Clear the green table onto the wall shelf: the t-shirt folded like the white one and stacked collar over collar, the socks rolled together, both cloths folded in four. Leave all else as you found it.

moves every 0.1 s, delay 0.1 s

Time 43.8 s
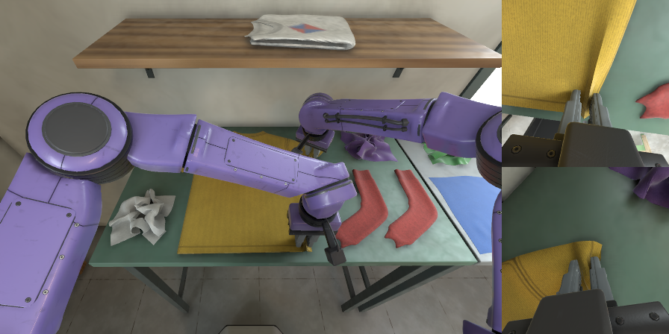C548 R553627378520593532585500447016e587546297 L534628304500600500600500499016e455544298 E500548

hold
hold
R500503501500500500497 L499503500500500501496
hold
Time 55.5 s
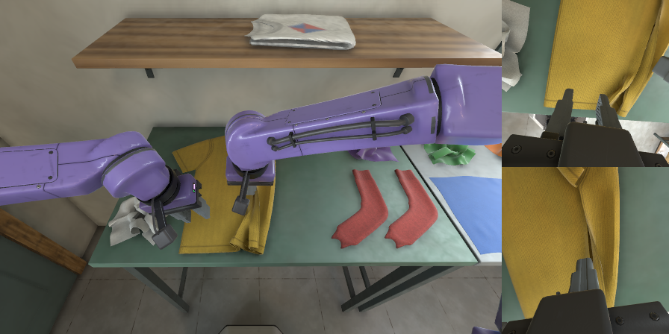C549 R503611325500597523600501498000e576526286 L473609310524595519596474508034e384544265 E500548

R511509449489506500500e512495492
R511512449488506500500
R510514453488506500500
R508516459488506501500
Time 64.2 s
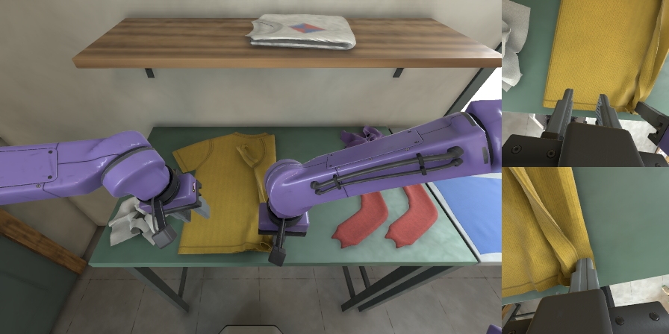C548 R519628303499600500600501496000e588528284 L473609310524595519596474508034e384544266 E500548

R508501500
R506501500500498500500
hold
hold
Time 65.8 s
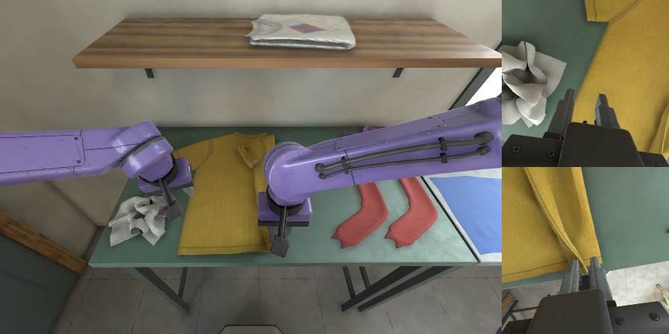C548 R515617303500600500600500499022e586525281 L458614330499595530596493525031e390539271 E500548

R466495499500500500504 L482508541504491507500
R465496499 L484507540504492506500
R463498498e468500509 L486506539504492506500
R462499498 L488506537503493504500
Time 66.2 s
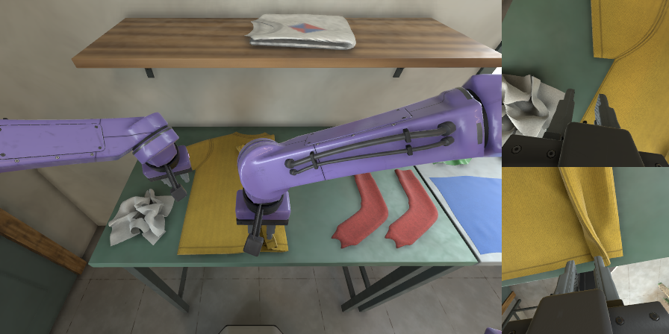C548 R506616302501600500600499499025e578523283 L453616342491594533594498533031e394538275 E500548

R461500498 L490506536502493503500
R459502499 L492505535501494501500
R456503499 L492505533501494500500
R454504499e460509508 L493504532501494500500
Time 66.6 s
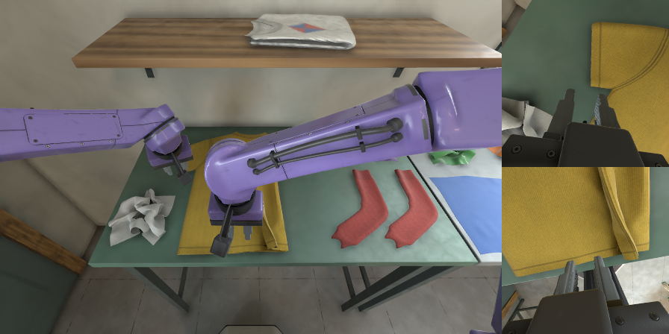C548 R494615302501600500600499499025e567524285 L449618353485593534592501540031e399539280 E500548

R453505499 L493504532501494500500
R452507499 L494504532501494500500
R453508499 L495505531500495500500
R455511499 L495506530500495500500
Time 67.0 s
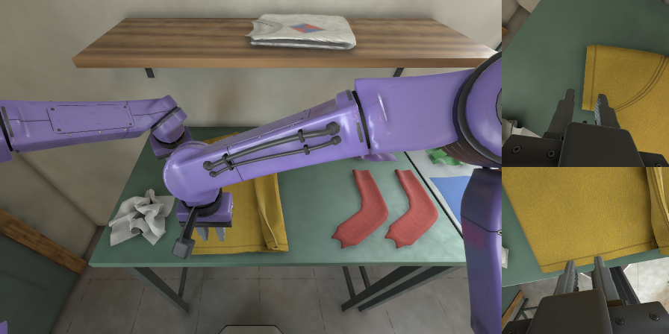C549 R478617301501600500600499499025e551528287 L447619364482593533589500547031e405542287 E500548

R458512500e463518503 L495505530500495500500
R465514500 L495505526501495500500
R473513500 L497504521501496500500
R483510500 L498503513
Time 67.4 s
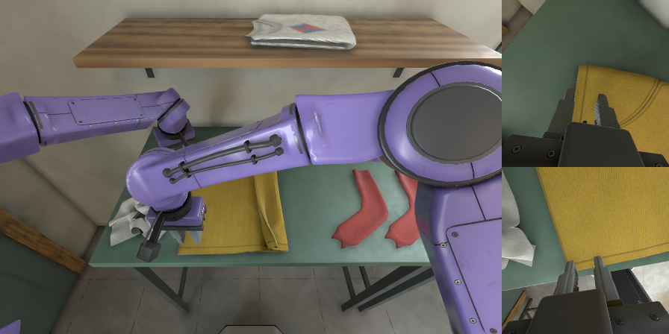C549 R466621301501600500600499499025e540533288 L445621373480593532586501551031e410545291 E500548

hold
hold
hold
hold
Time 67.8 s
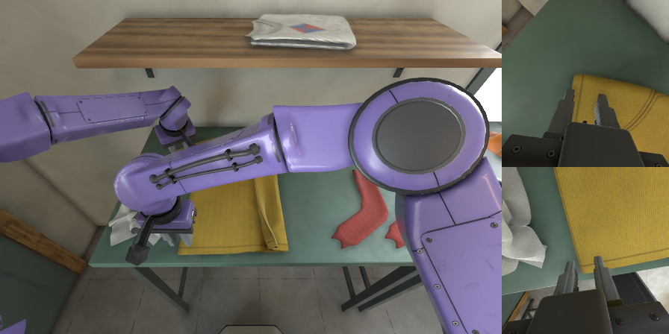C548 R462623301501600500600499499025e538534288 L445622376480593532585500553031e410545292 E500548

R500501500 L500501500
R500505500 L500505500
R500510500 L500511500
R500515500 L500515500
R500516500 L500517500
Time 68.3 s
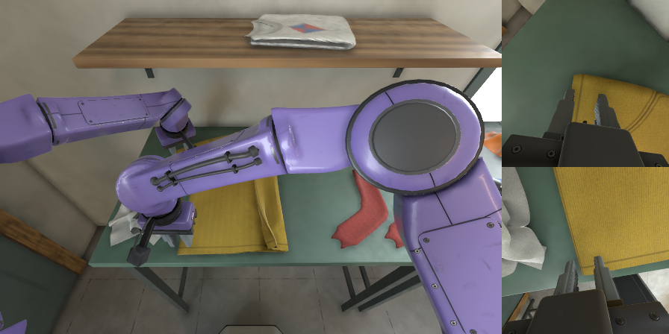C548 R462625301501600500600499499025e537535288 L444624376480593532585500553031e410547293 E500548

R500513500 L501513500
hold
R500504500 L500502499500500500497
L500500499500500500509
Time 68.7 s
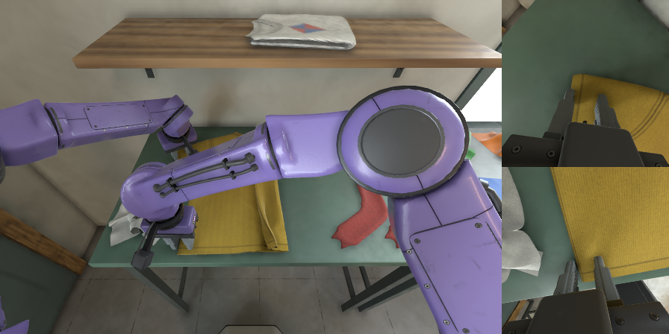C548 R462628301501600500600499499025e536536289 L445627376480592532585500552030e411548293 E500548

L500501500
R500502500 L500502500
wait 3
R500502500499500501490 L500502501499500500490
L500503501499500500490
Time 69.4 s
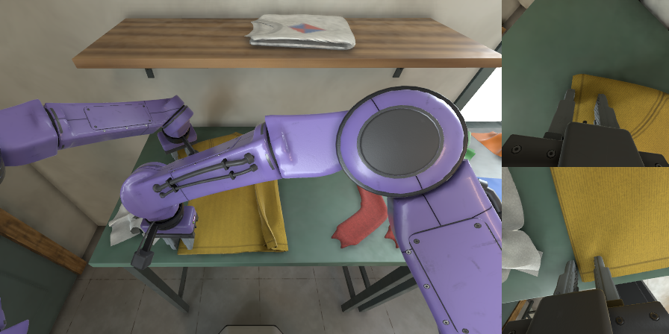C548 R462628302501600500600499499025e536536289 L445627376480592533585500553030e410548293 E500548

L500503501500500500495
R500501500500500500500
R500502500 L499502500
hold
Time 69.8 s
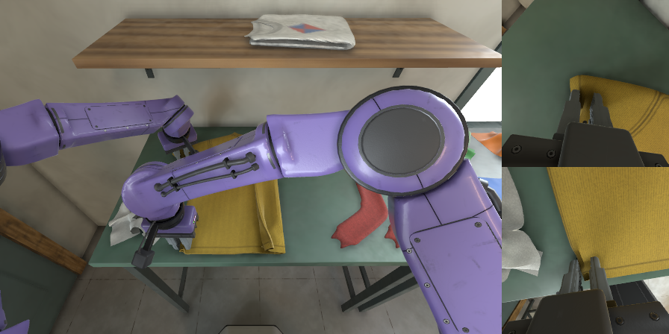C548 R462628302500600500600500499016e536536289 L445627376480592532585500552018e410548294 E500548

R500502500500500500492 L499502500499500500491
R500502500500500500492 L499503500499500500491
R500502500500500500495 L500503500500500500495
hold
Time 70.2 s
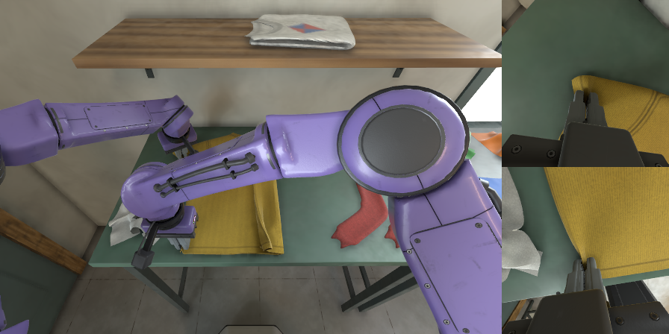C548 R462628302500600500600500499003e536536289 L445627376480592532585501552003e410548293 E500548

hold
hold
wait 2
R500500500 L500500500501501500500
R501499500501500501500 L501497500502502501500
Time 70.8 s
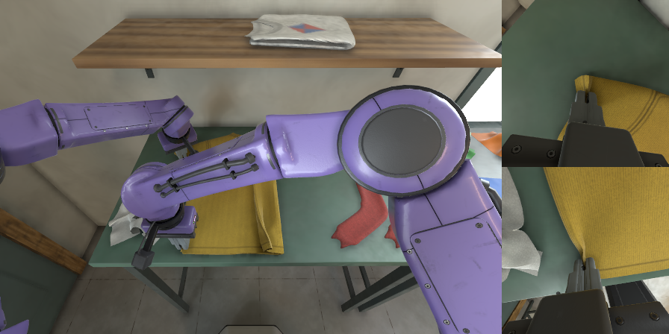C548 R462628302500600500600500499003e536536289 L445627376480592533585500553003e410548293 E500548

R502496500 L503492500504504502500
R503493500503500502500 L506488500506506503500
R504490500503500502500 L508483500508507504500
R505488500504500503500 L510481499510508505500
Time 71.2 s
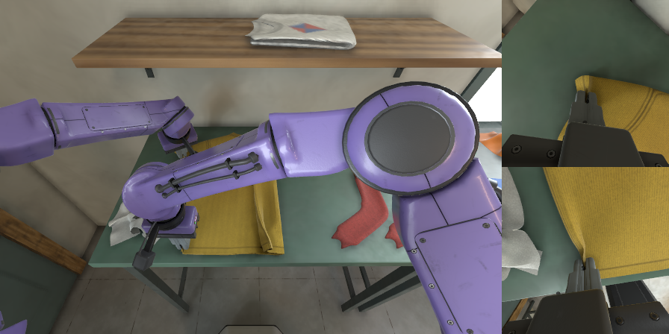C549 R463627301499600501600501499003e537535288 L446625375479591536587500550003e410546292 E500548

R506488500504500503500 L511481499510508505500
R507489500504500503500 L513482499511509505500
R508490500504500503500 L515483499510509505500
R508490500504500503500 L517483499509510504500
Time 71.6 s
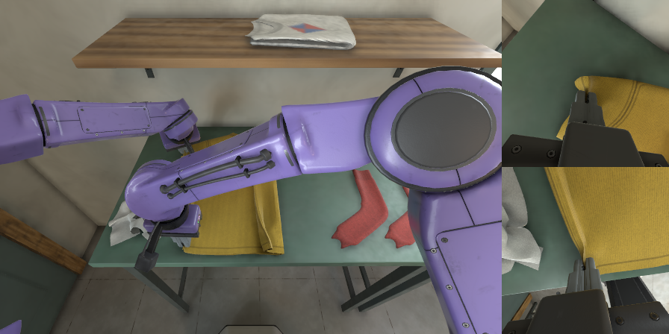C548 R465624301496600506600504499003e541530286 L449619375478584549591500541003e410541289 E500548

R509491500504500503500 L519483499508511503500
R509491500503500503500 L521484499507512502500
R510491499503500503500 L523484498507512501500
R511491499503500503500 L525484499507512501500
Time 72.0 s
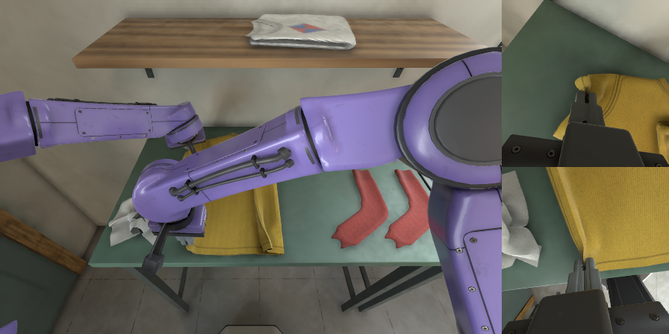C548 R467621301492599510600508500003e545526284 L455614375482579559595500530003e410539288 E500548

R511491500503500504500e518491497 L527484498507513501500
R512492500503501504500e519492498 L528485498507513501500
R512493500502500504500e519493497 L529486498507513501500
R513494499502500504500e518492496 L530488499507512501500
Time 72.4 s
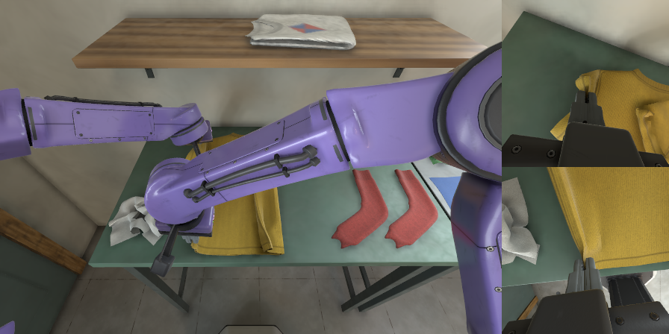C548 R471618301488598513599512500003e551523283 L463609375489574566599499517003e411537287 E500548

R513495499502500504500e517492495 L530490499506512501500
R512496500503501504500e516492495 L530492499506512501500
R512498500502501504500 L530496499504513502500
R512500500502500504500 L529499499502513503500
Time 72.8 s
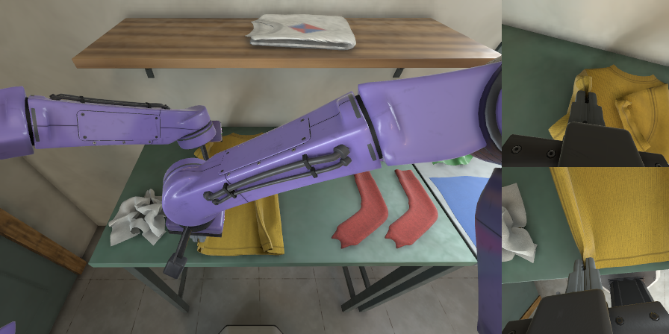C548 R475617301484597516599516500003e556521282 L472606374497569572600500504003e413536288 E500548

R513501500501500505500 L529502500500513505500
R514502500501500505500 L530503500499513505500
R514502500500500505500 L530505500498514506500
R514503500500500505500 L530507500497514506500
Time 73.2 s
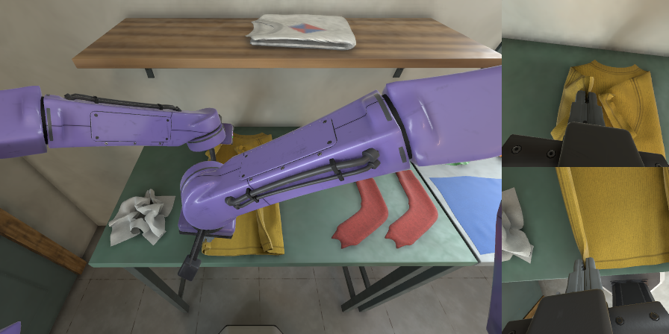C548 R479617301479596517598521500003e561520281 L482606374504569572599505490003e417536290 E500548

R513504500500500505500 L530509499497514506500
R512505500500500506500 L529509500497513506500
R512506500500500506500 L529510500497513506500
R512506499500500506500 L527510500497513506500
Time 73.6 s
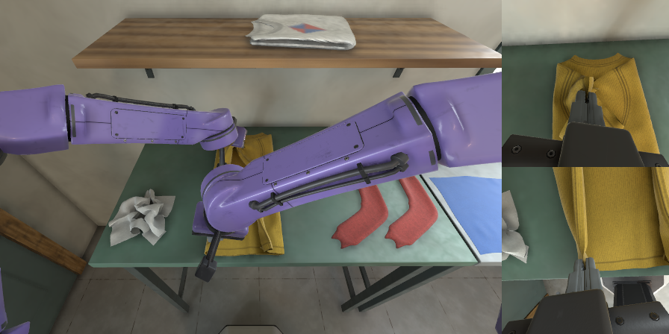C549 R483618301474595517596527500003e567519280 L491609374509572569596511476003e423537292 E500548

R511506499499500505500 L525512500495511506500
R510507499498499504500 L524514500493510507500
R508509499497499504500 L523517500492508508500
R508511500496499504500e516512511 L522519500491507508500
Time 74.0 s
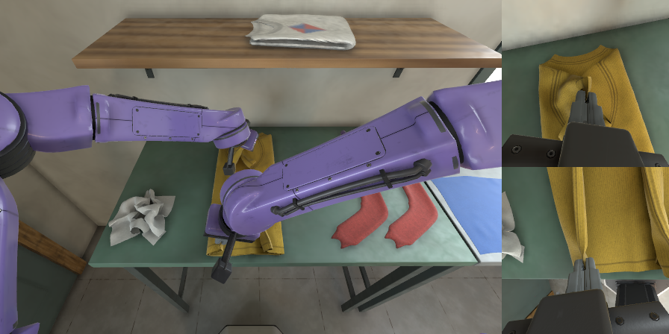C548 R486620301469594516595531500003e570520280 L498612375512576564593515465003e427539295 E500548

R507512500496499504500 L520520500492506508500
R506511500496499504500 L517519500492505507500
R505510500 L514517500493504506500
R504508500498499502500 L510514500495503505500
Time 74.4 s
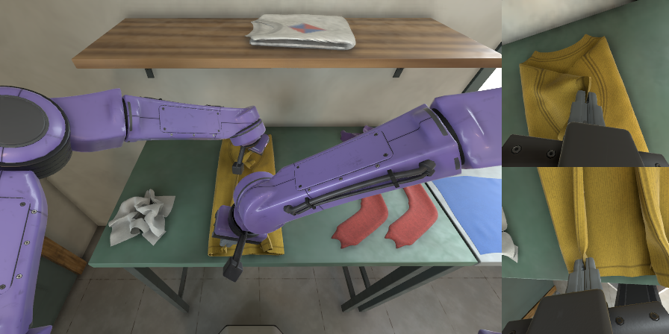C549 R488624301464593512593536499003e575524284 L504619375509583555588520457003e437544299 E500548

L506509500
hold
R500501500500500501500 L501502500499501500500
hold
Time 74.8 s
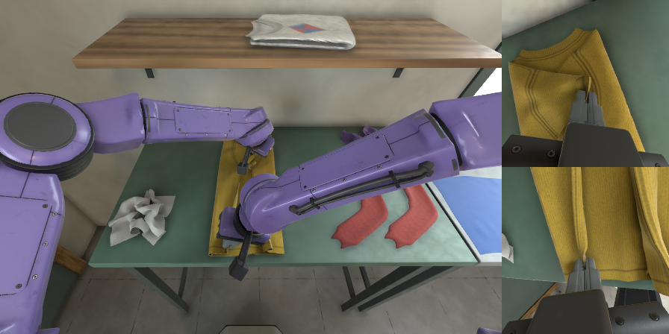C549 R489625301463592510593537500003e576525285 L506622375507585552586521454003e439546299 E500548

hold
hold
hold
hold
R500499500500500500511 L500499500500500500512
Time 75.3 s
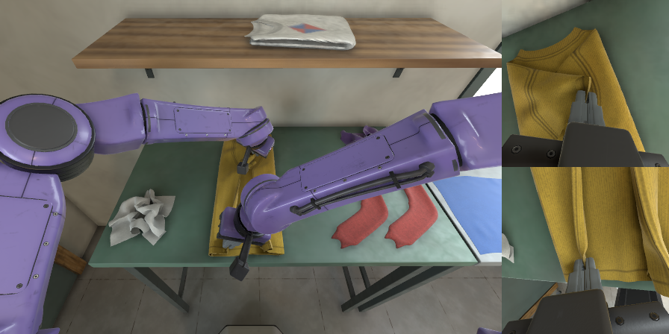C548 R489625301463592510593538500003e576525285 L507622375508585552586520454003e439546300 E500548

R500496500500500500521 L500496499500500500523
R501488500500498499500 L500489495500498500500
R501480500500497498500 L499482490501496498500
R504474500499493495500 L496476482501492495500
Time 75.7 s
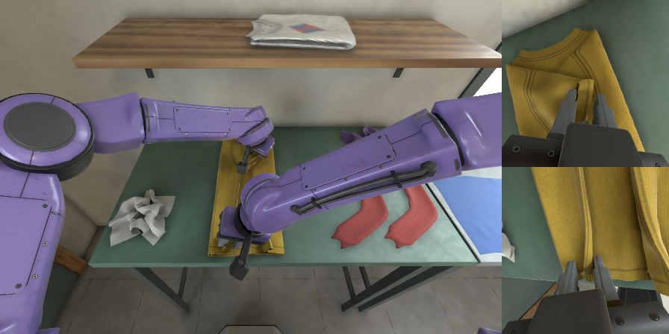C549 R489624301463592510593537500024e578525284 L507621374507585552587520454026e439544299 E500548

R508473499499490493503 L492474476502489492500
R511475499498487491500 L487477471502486491500
R515479499498486491500e516508502 L484482469501484490500
R517483500499486492500e516508502 L482487469499484492500
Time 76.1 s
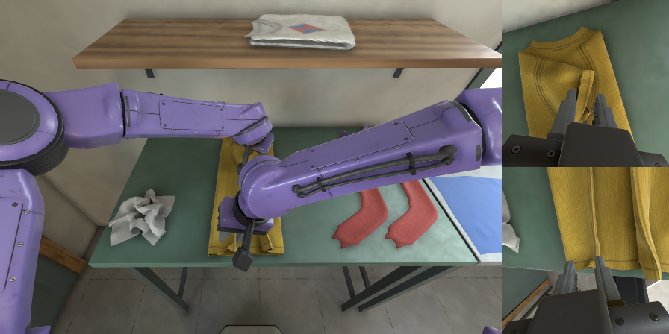C548 R491616301469595506595530510027e583526284 L504613367508583555593514465026e432537294 E500548

R519488500500485493500e516508500 L481492470497484494503
R520490499502485494500e517506498 L480495471494484496500
R522492499502485495500 L478497472493484497500
R524492499503485495500 L477497472492484498500
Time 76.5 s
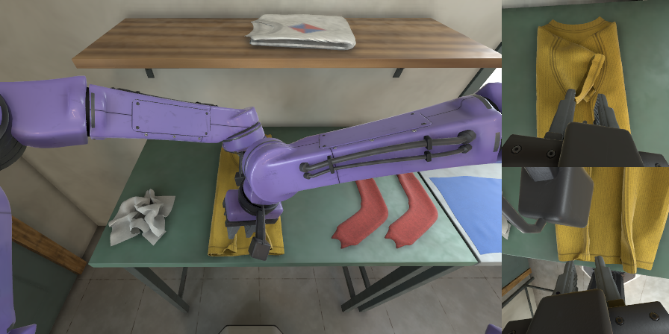C549 R497611301475597502594524525027e588528284 L498610358504584553598507481029e427533290 E500548

R526493499502485495500 L475498472492485498500
R529494499503485495500 L474498472492485498500
R531494498502485495500 L472499472492485498500
R533495498502486495500 L470499473493484498500
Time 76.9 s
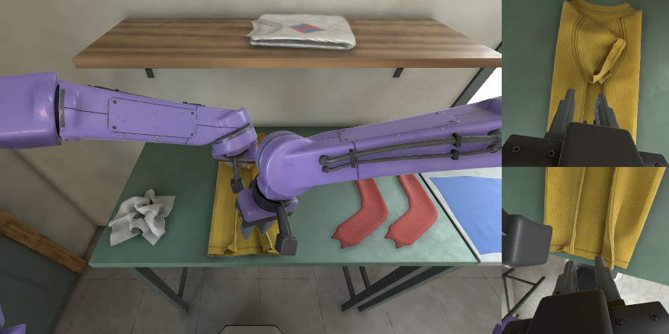C548 R505609301480598501590518540027e595530281 L491609349499588547600503497029e421530287 E500548

R534496497502486495503e527510489 L468499473493484498500
R536497498503486495500 L466499474493484498500
R537498497503485495500 L466499475492485498500
R535498498502487496500 L469500478493487498500
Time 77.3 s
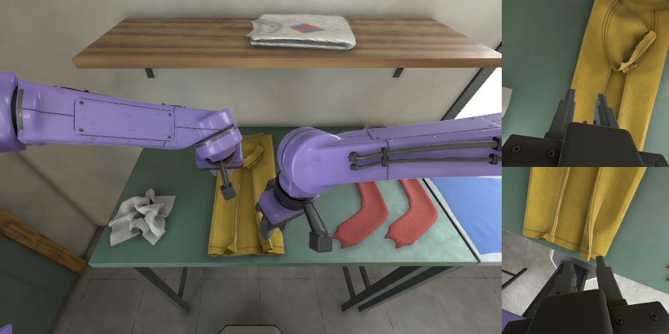C548 R515608300484599501584514552030e602532279 L482609342494591541599501512029e416529283 E500548

R529499498502489496500 L473500482494489499500
R520500499 L482501488
hold
L496501497
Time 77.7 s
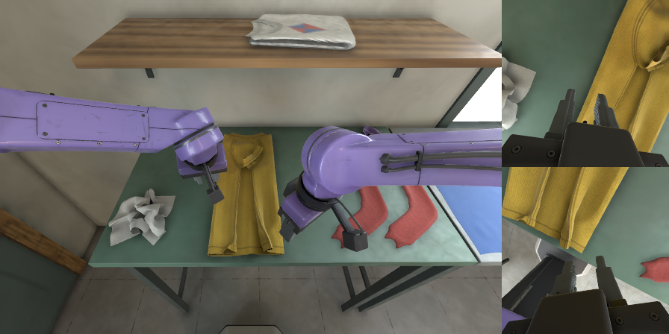C548 R525608300487599501577509563030e610535274 L474609336491594534597500524029e409529279 E500548

L499500499499499500500
hold
hold
R500500500500498500500 L500500496499497498500
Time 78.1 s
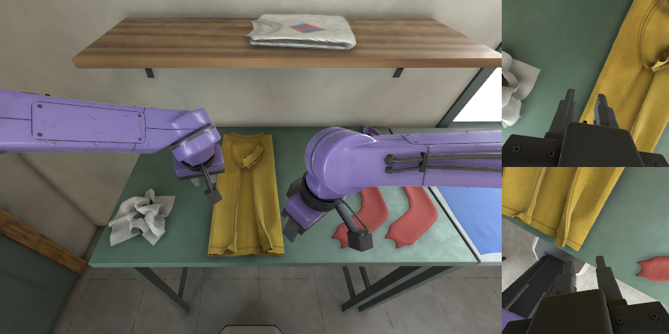C548 R525608300488599501577508564030e610535274 L473609335491594533597500525029e409529279 E500548

R499500500501496501500 L501500492498494496500
R499501499501492501500 L502500486496490493500
R499502499502490502500 L503500482494486491500
R499503499502488502500 L504501478493484489500
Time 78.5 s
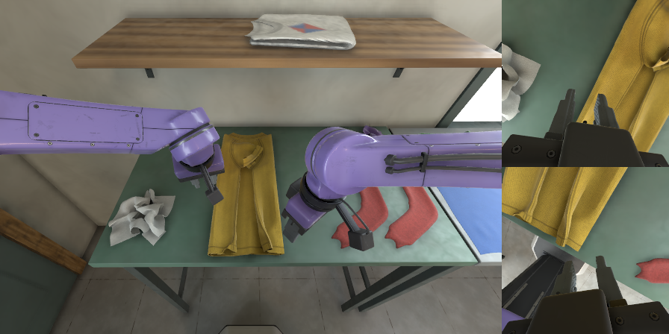C548 R525608300487599501573508568030e611536274 L473609333493595530595497532029e407529278 E500548

R498504499503487502500 L505502477493483488500
R497504499503487502500e504510504 L505503477493482488500
R497505500503487502500 L505503478493482488500
R496505499503487502500 L505503478492482488500
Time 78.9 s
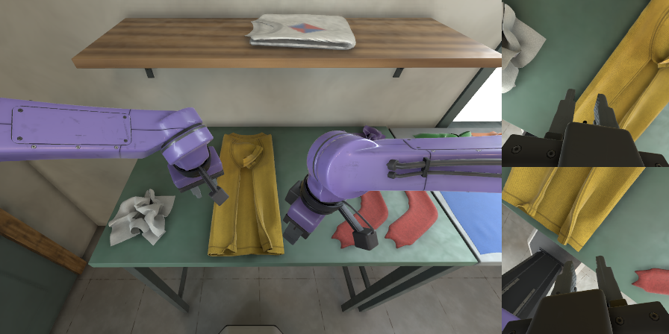C548 R525609300485599502563508577030e612539275 L475609326500597523586488549029e402532277 E500548

R497505500503487502500 L505503478492482488500
R496506499503487501500 L505504478492482488500
R496506499503487502500 L505504479493482488500
R495507499502487502500 L505504479493482487500
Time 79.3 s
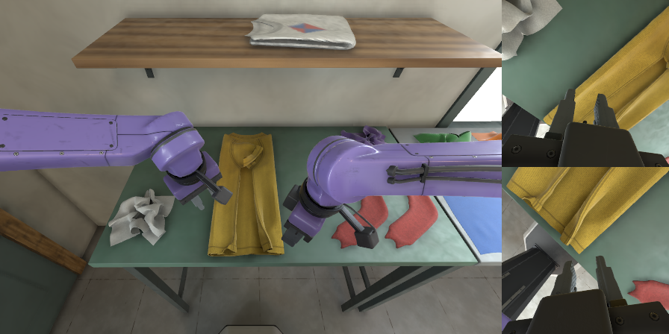C548 R523611299483598503552506585030e612541276 L476610319509598516573483566029e397536275 E500548

R495507499502487502500 L505504480493482487500
R495507500503487502500 L506505480493482488500
R495507499503487502500 L506505480492482489500
R495507499503487502500 L506506480492482491500
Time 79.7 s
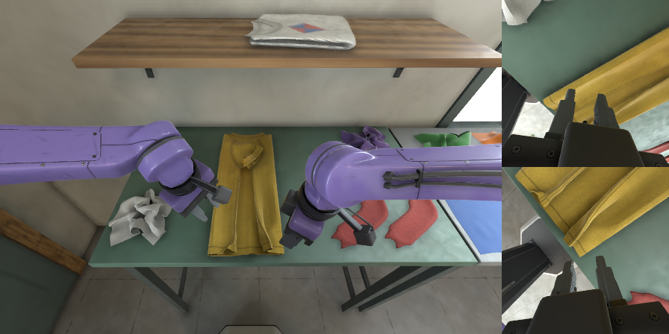C548 R522613299480598503539505592030e613543277 L478612313520597512556479580029e392540273 E500548

R495508499502487502500e501511507 L506507481491481493500
R494509500502487502500e501512508 L506509481490480495500
R493510500502487503500 L506510482490480496500
R492510500502486503500 L506512482490480496500
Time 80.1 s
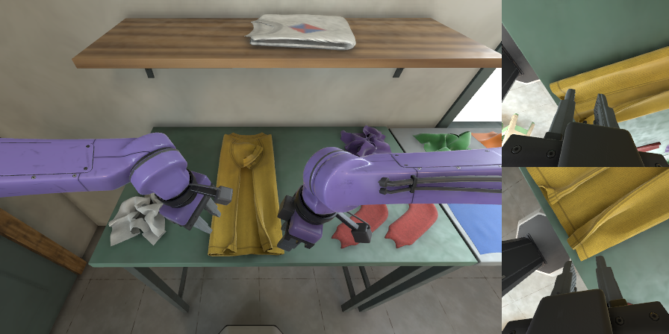C548 R520616299478597502525503597030e613547280 L480614307525596507537484592029e390542273 E500548

R491511499502486503500 L506513483490480496500
R491512499502486502500 L506514483490480496500
R491512499502487502500 L506515484490481496500
R492511499502489502500 L505513486492483497500
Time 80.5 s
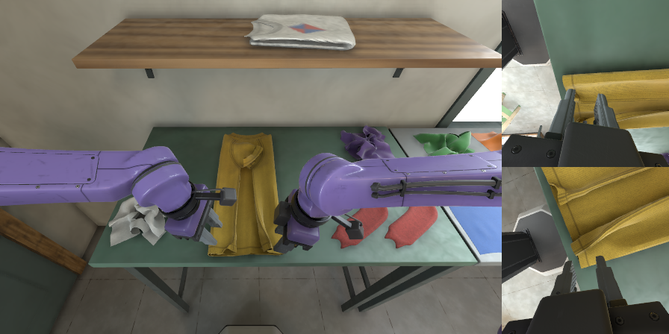C548 R518619299475597501511502599030e612550282 L482618301528596503516493599029e390544274 E500548

R493508499502491502500 L504511489493486497500
R495505500 L503507493
R497502500501497501500
R499501500
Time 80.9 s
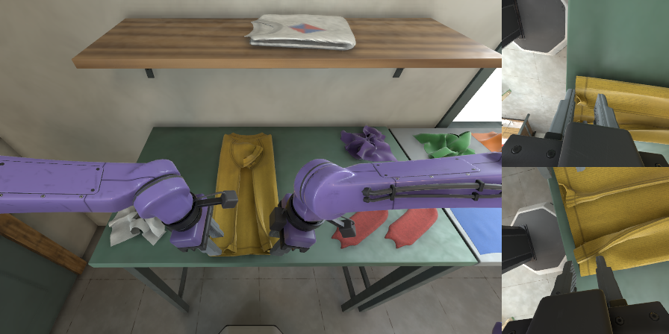C548 R516622299473596500502500600030e611551284 L483621298531595500502499600029e389545275 E500548

hold
L500500499
hold
R500501500
R499505500502500500500 L500505500502500500500
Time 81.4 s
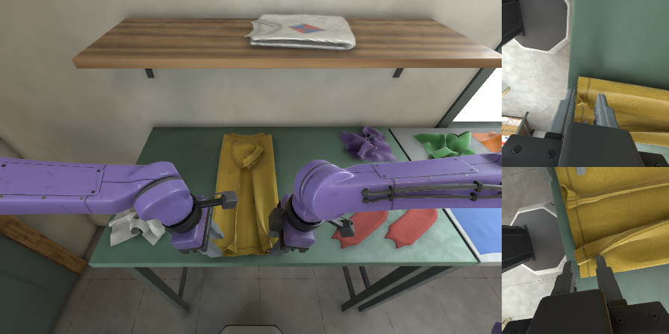C548 R515622299473596500501500600030e611551284 L483622298531595500501500600029e389545275 E500548

R499510500504500500500 L500510499504500500500
R498514499505500500500 L500514499505500500500
R498515499506500500500 L501514499506500500500
R499512499 L501512499
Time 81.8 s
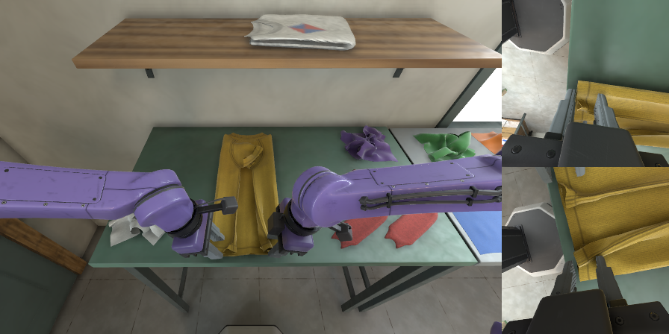C548 R515625299473596504501496600030e610552285 L483625298531595504501496600029e390546275 E500548

R499508500 L501508499
R500505500 L500505499
R500504500 L500503500
R500503500500500500497 L500503500
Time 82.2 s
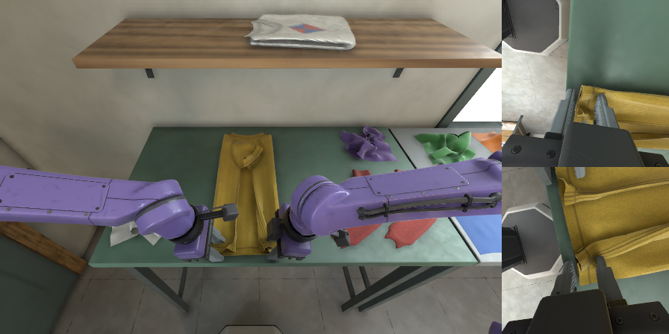C548 R515628299473596507501493600030e610552285 L484627297531595506501493600030e390546276 E500548

R500503500
R500503500
L500502500
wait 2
R500503500500500500490 L500502500500500500489
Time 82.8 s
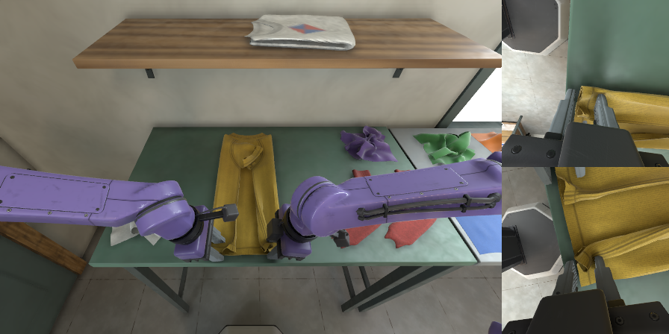C548 R515628299473596507501493600027e610552286 L484627298531595507500493600030e390546276 E500548

R500502500
hold
hold
hold
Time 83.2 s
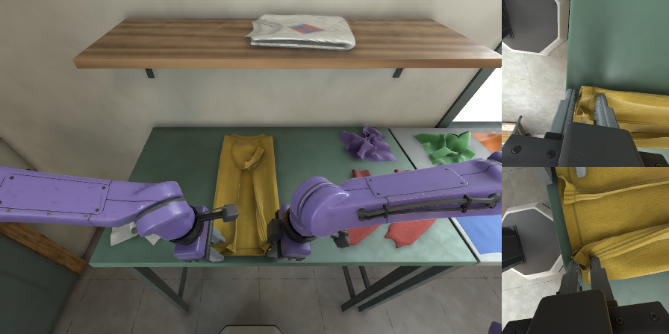C548 R515628299473596507501493600017e610552286 L484627298531595507500492600029e390546276 E500548

hold
R500501501500500500491 L500502500499500501491
R500502501500500500491 L500502500499500501491
R500502500500500500495 L500502500499500500495
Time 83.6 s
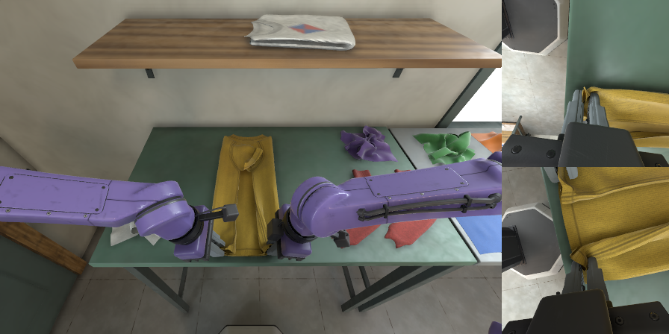C548 R515628299473596507501493600008e610552285 L484627298531595507501492600011e390545276 E500548

L500502499499500500495
L499502499499500500495
hold
hold
L500502500
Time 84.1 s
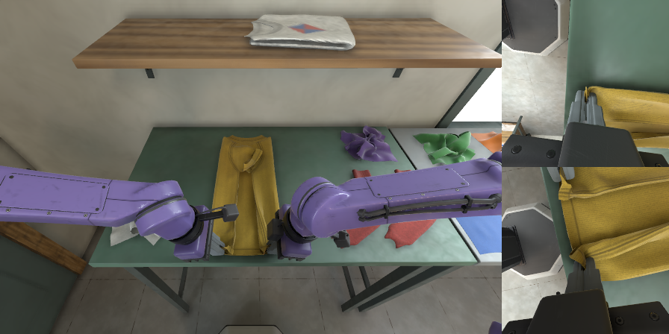C548 R515628299472596507501493600004e610552285 L484627298531595507501492600004e390546276 E500548

R500502500499500500490 L500502500499499500490
hold
hold
hold
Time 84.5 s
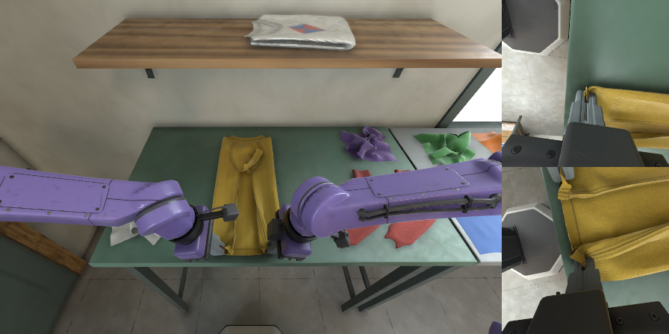C548 R515628299472596507501493600004e610552285 L484627298531595507500493600004e390546276 E500548

R500497501501499500500 L499498502501500500500
R500492502502499500500 L499494504502501500500
R500485504503499500500 L499487506503501500500
R500479506505500500500 L499481509504501500500
R500474509506500500500 L499475513506500500500
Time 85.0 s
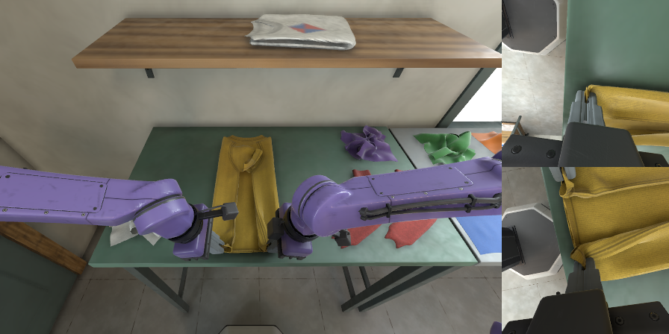C549 R515625299472596509500491600004e611550284 L483625298531595509501491600004e389545274 E500548

R500470513508500500500 L499472517508500500500
R500469517510500499500e502489492 L499470520510500500500
R501469521511500499500 L500470522511500500500
R501470524512500499500 L500470524512500500500
